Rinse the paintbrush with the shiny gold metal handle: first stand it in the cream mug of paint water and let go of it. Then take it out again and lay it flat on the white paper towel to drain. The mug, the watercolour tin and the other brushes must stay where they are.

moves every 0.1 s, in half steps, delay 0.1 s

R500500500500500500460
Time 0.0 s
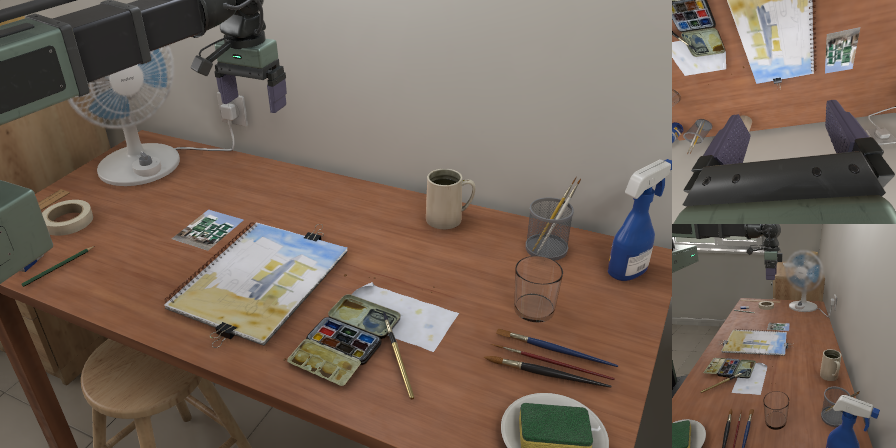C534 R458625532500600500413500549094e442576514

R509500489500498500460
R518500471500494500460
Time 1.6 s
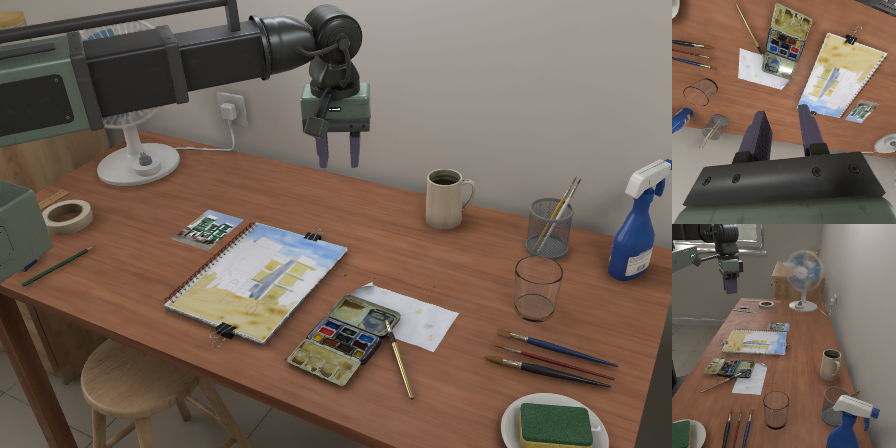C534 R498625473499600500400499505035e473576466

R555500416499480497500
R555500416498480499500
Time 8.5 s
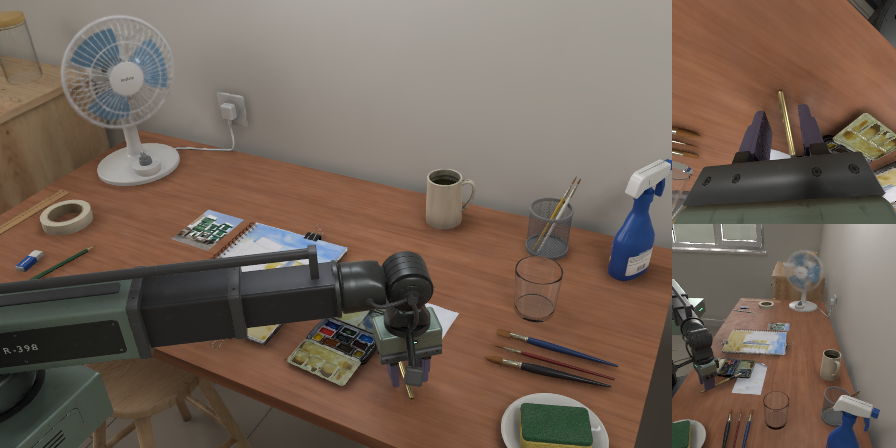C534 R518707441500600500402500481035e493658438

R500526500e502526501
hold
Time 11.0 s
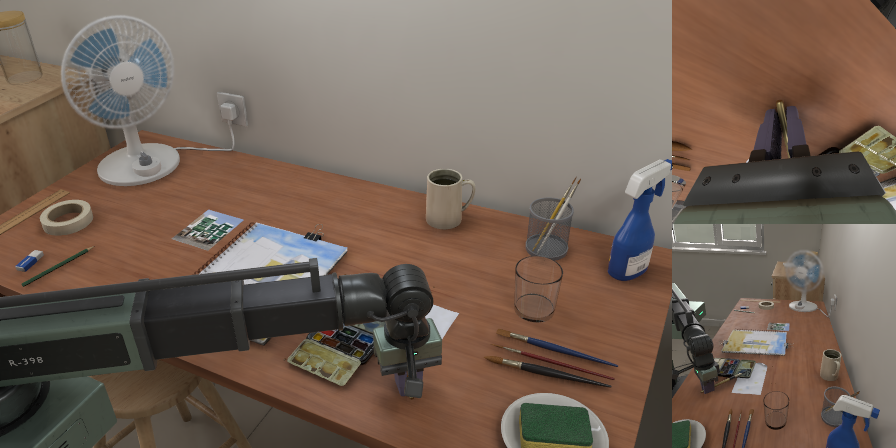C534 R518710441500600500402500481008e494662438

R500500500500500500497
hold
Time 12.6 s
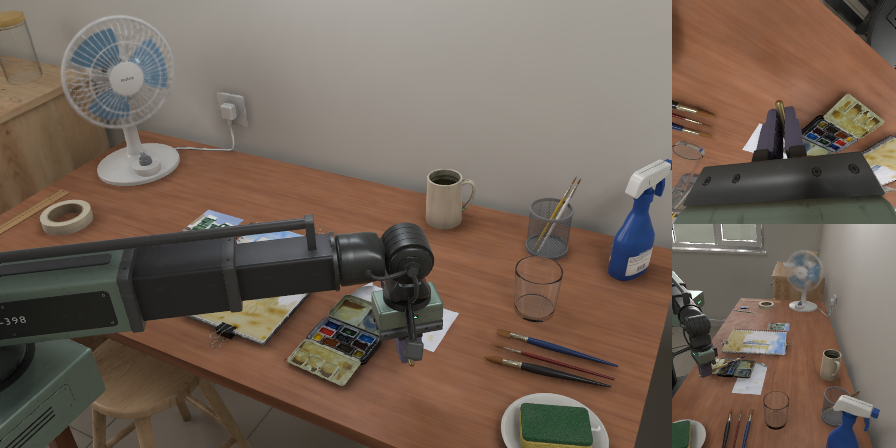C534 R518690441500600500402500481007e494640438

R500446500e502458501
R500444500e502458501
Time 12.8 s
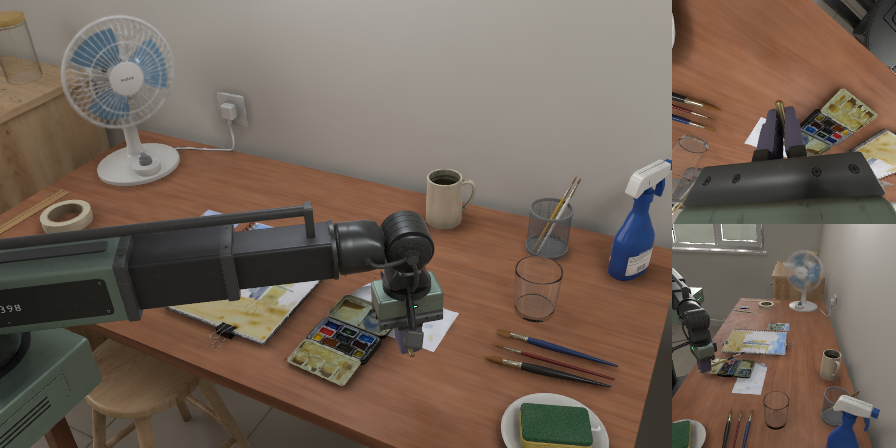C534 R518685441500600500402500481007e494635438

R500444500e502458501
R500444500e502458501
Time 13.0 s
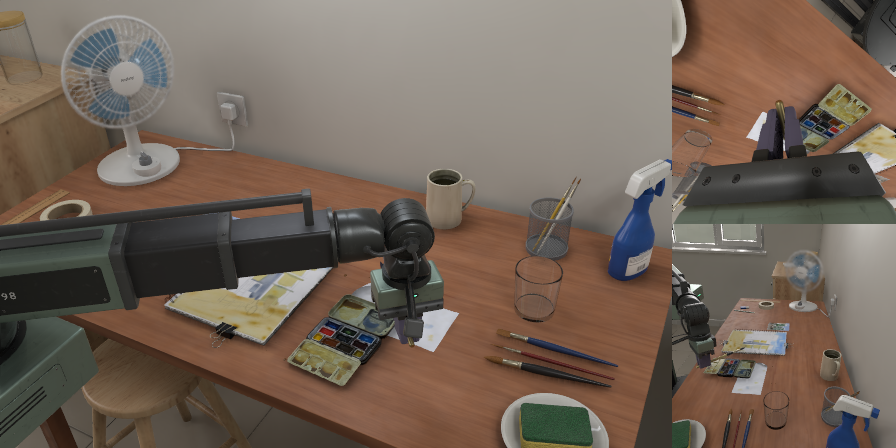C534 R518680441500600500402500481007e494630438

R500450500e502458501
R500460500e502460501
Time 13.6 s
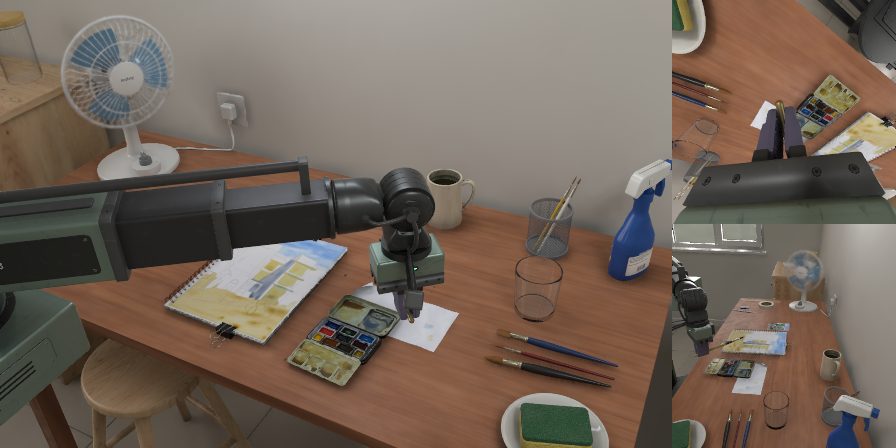C534 R518670441500600500402500481007e494622438

R511498529490492494500
R519498545483486490500
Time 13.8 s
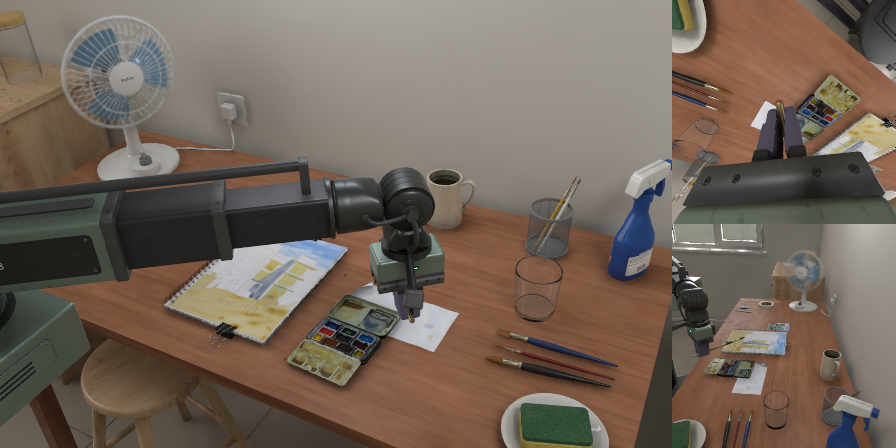C534 R519670443502600497402501479007e494622443

R525496555477480487500
R527494563476478486500
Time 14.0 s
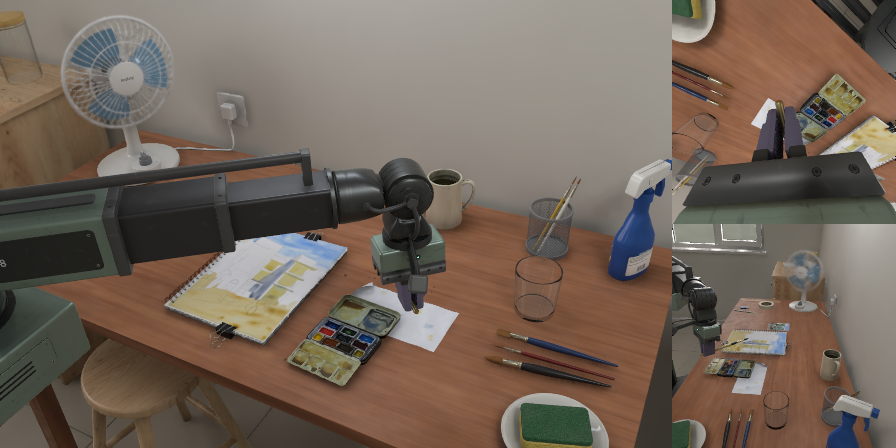C534 R521670447505600492403502475007e494622447

R530492565478480486500
R534488567479480484500
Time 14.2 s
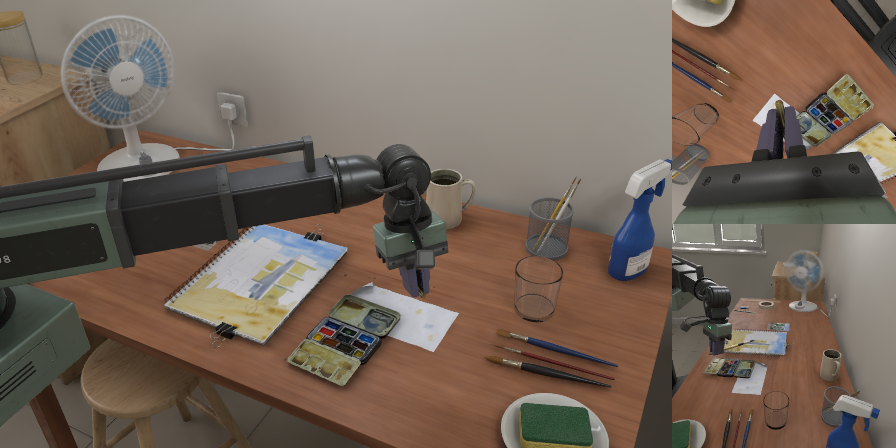C534 R524669454511598483406504466007e494622456

R533484569477478483500
R533482573479478484500
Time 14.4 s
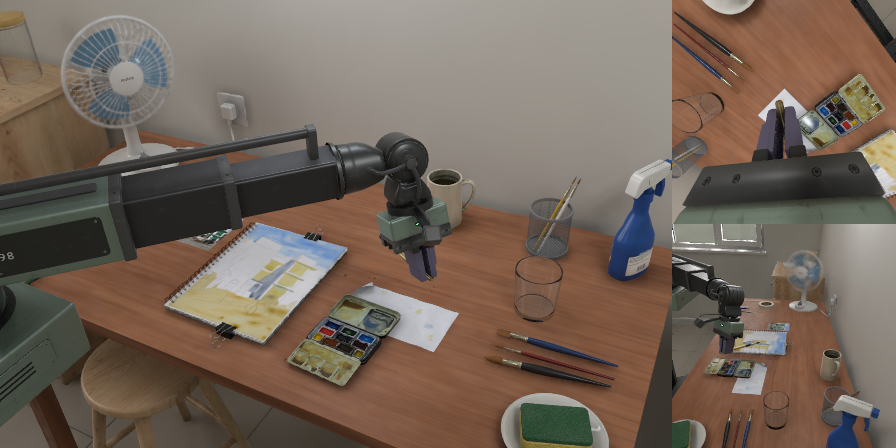C534 R529668463520595475410507456007e495622470

R536482575480478482500
R539480579480478482500
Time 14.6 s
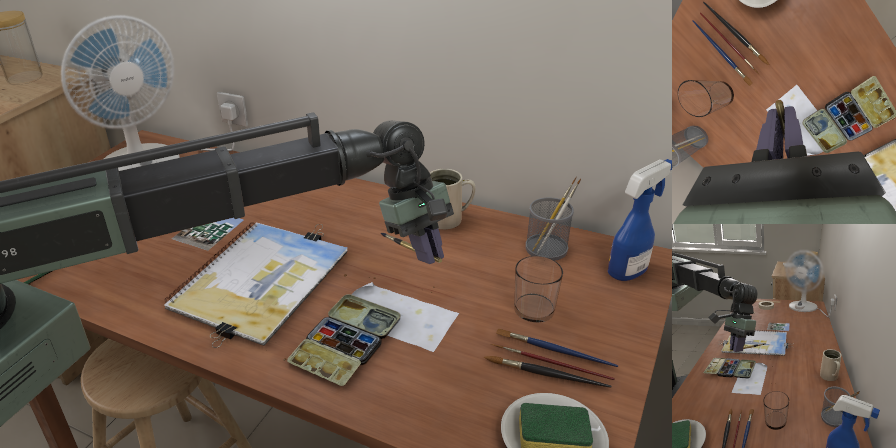C534 R532666472528591469415509448007e495622480

R537478582480478482500
R539476583481480480500
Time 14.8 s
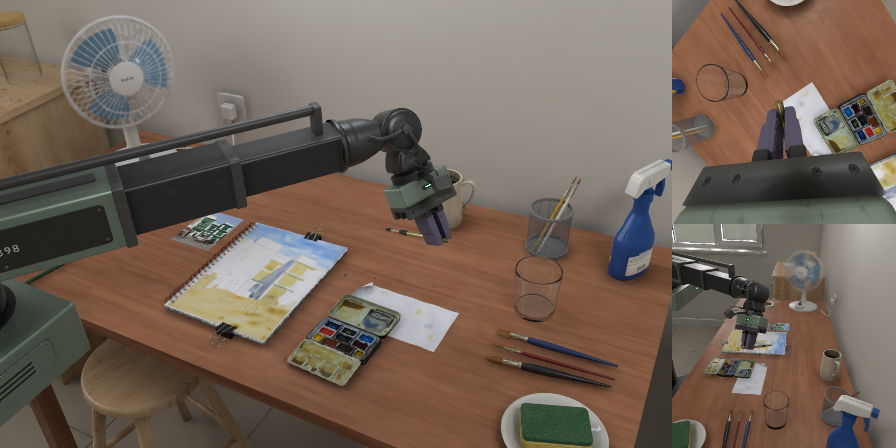C534 R536664478535587466419510442007e496622485

R538474585481480480500
R537472587482478483500
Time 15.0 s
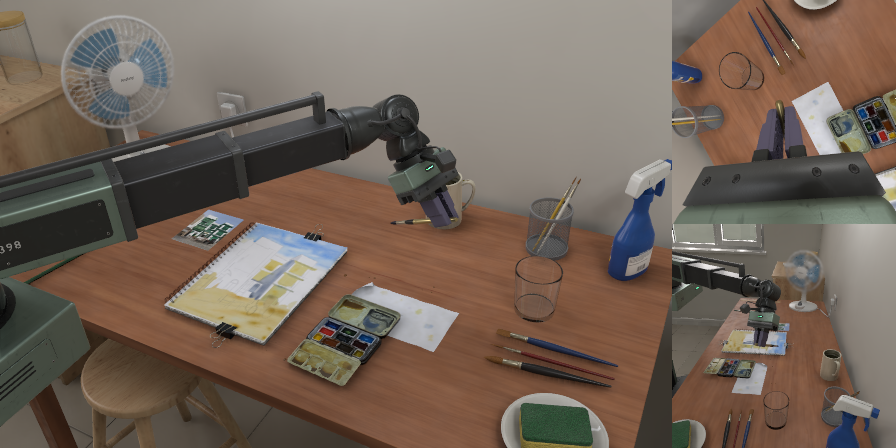C534 R541661490546580462426511434007e497622499

R534470587482480483500
R534470587483480481500
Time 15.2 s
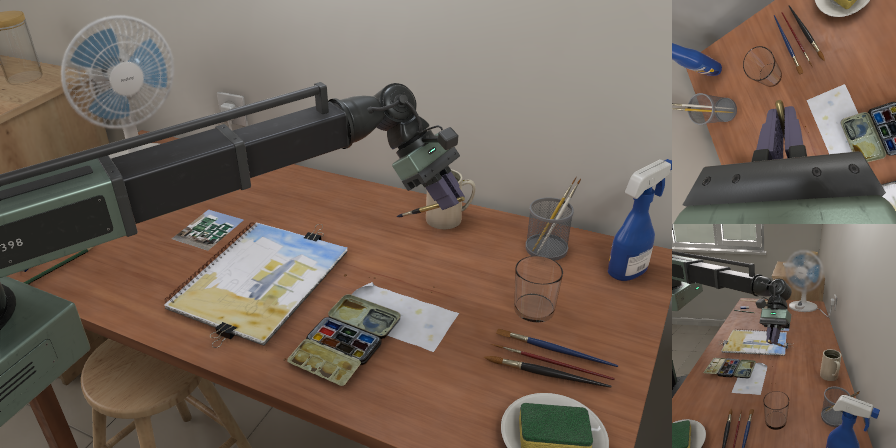C534 R545658500554574460433510427007e497621509

R533472589483480481500
R531472588485482482500
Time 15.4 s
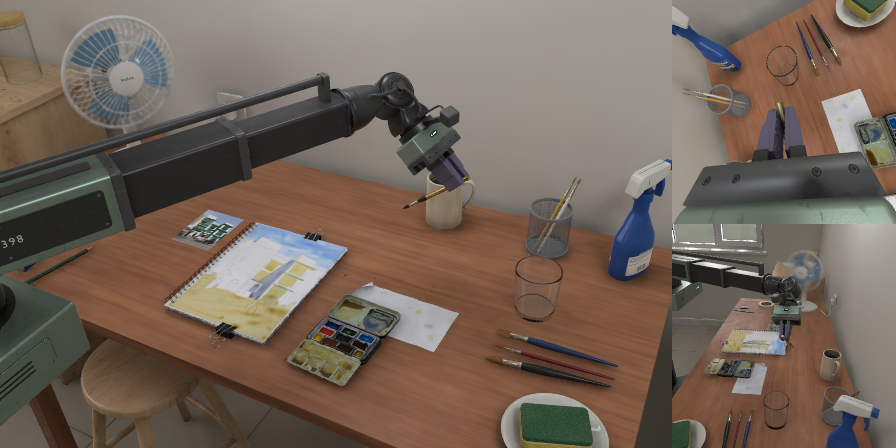C534 R548655508560569460437510423007e498621513

R528470589485482482500
R526468590485482482500
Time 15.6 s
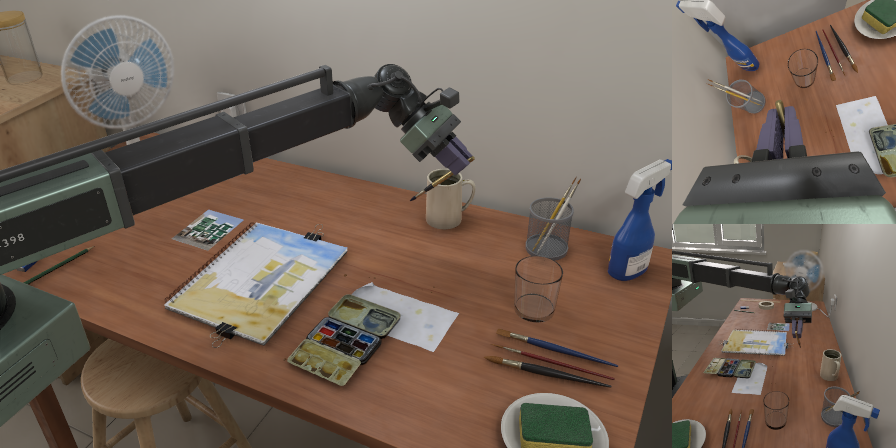C534 R551652517567562460444509418007e498622522

R525468591485482482500
R525468591486482483500
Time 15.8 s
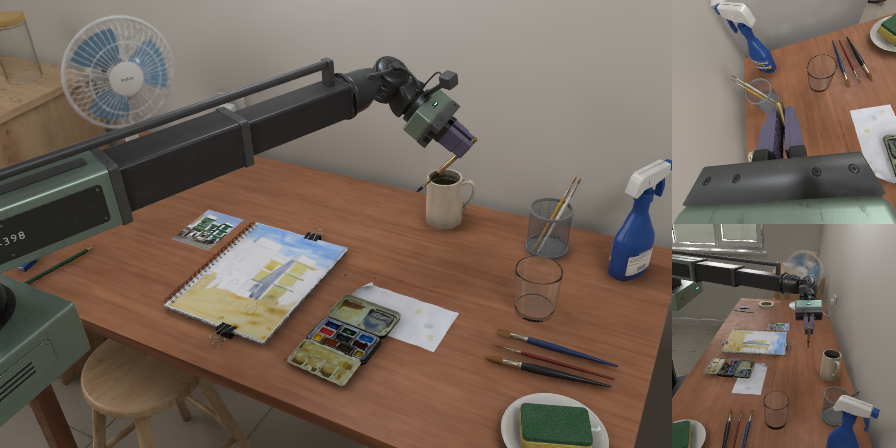C534 R554649528574555462450507414007e498622531

R523468590486482483500
R518472579487486486500
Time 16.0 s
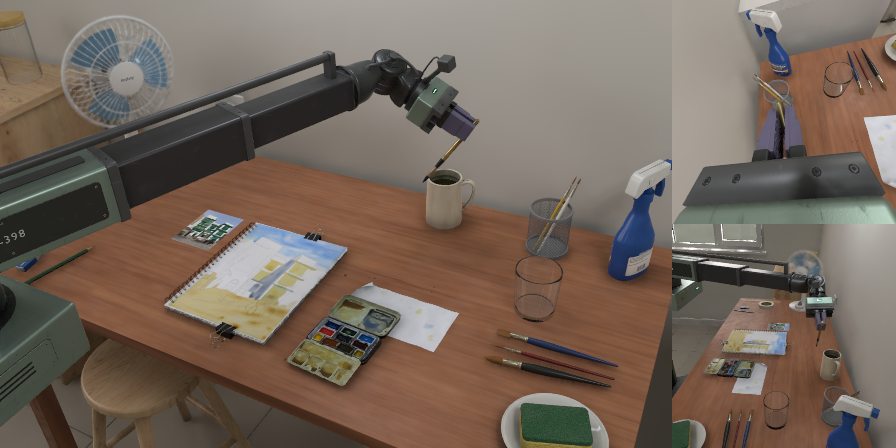C534 R558644541581546465458504409007e499622544

R514476565491488488500
R511482547493490492500
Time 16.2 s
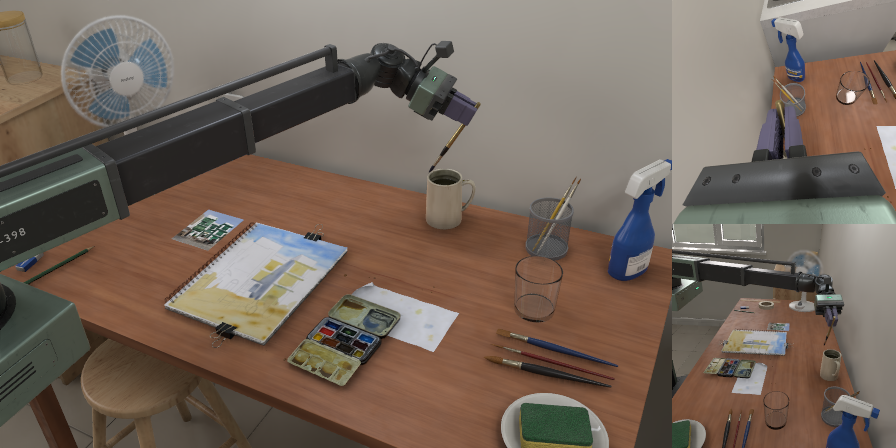C534 R560642549585541467463502407007e500622550

R506488535494494494500
R503492520497496496500
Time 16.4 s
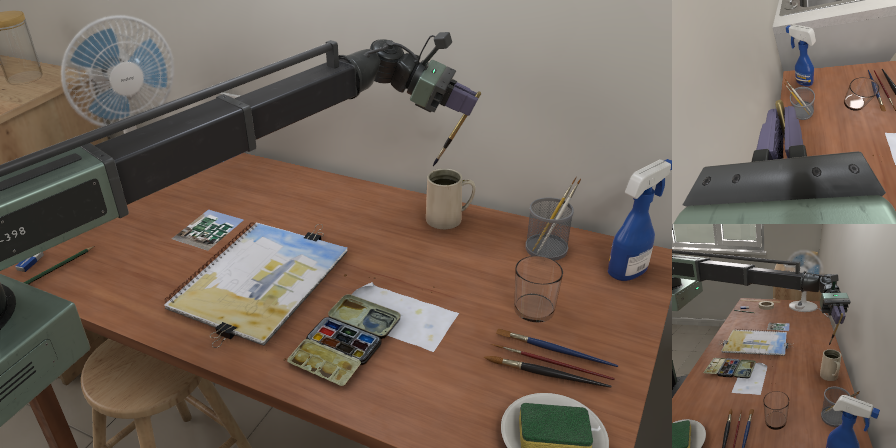C534 R560640553587538468465501406007e500622551

hold
hold
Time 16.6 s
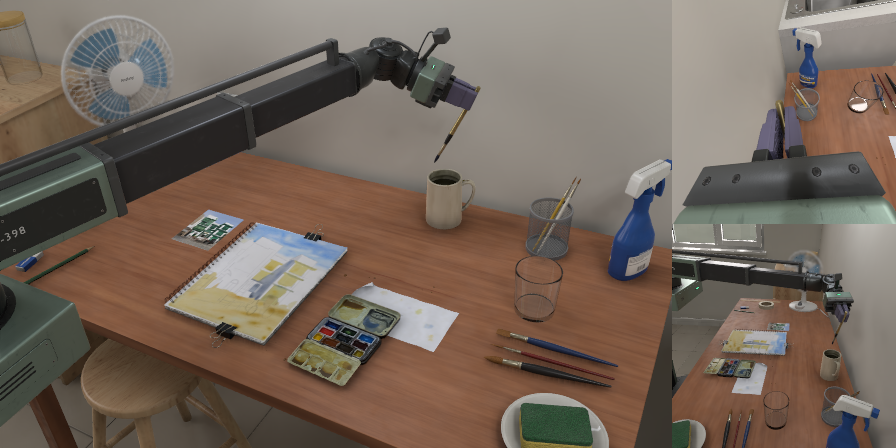C534 R561639556588536469467500406007e500622554

hold
hold
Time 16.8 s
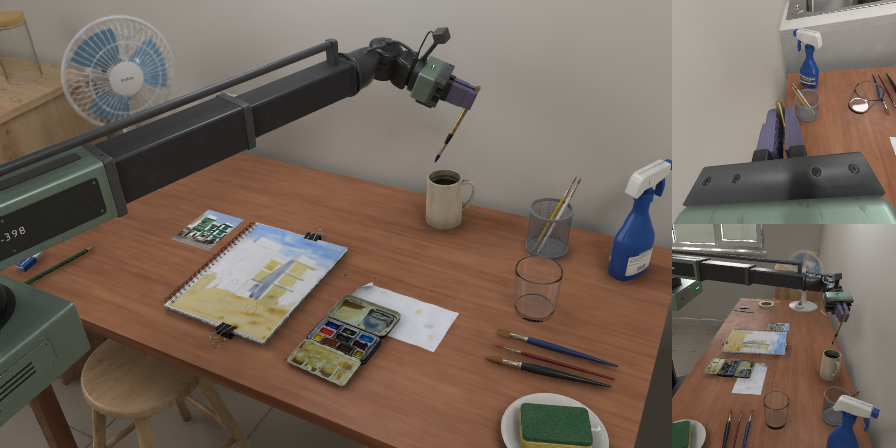C534 R561639555588536469467500406007e500622553

R500508500e502506501
R500520500e502520501
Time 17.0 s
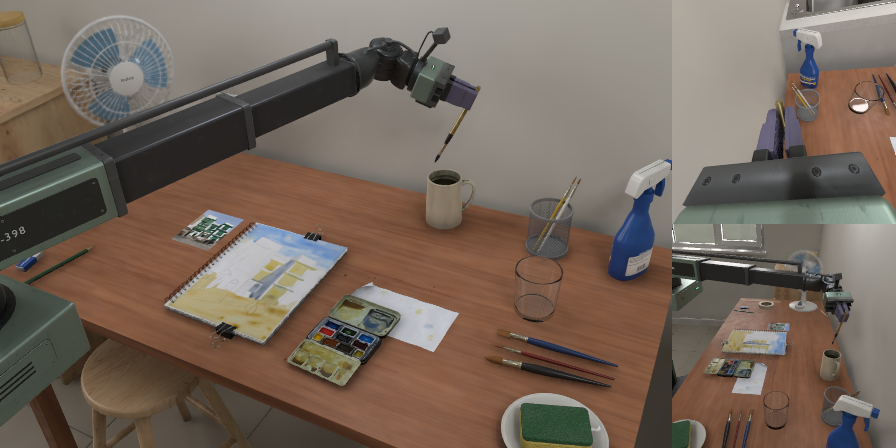C534 R561639555588536469467501406007e500622553

R500534500e502532501
R500546500e502540501
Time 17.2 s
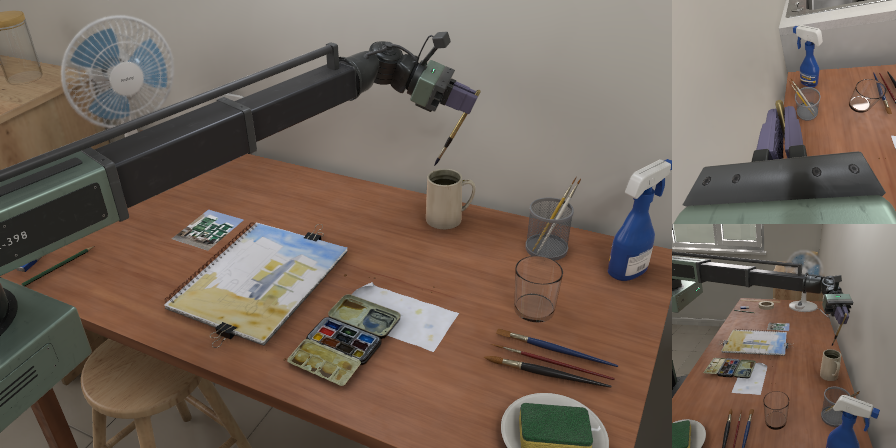C534 R561642555588536469467501406007e500624553

R500556500e504544500
R500554500e503542499
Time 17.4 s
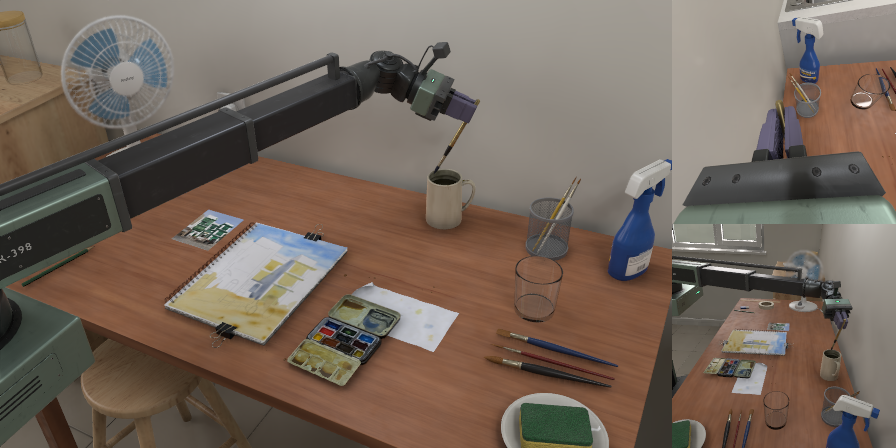C534 R561648555588537469467501406007e500628553

R500550500e502542501
R500550500e502542501
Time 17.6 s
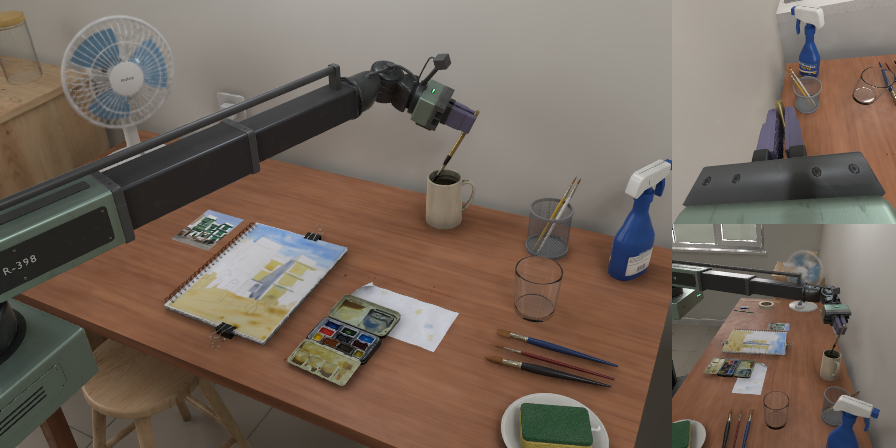C534 R561653555587538470467500406007e500633553

R500550500e502542501
R500548500e502542501
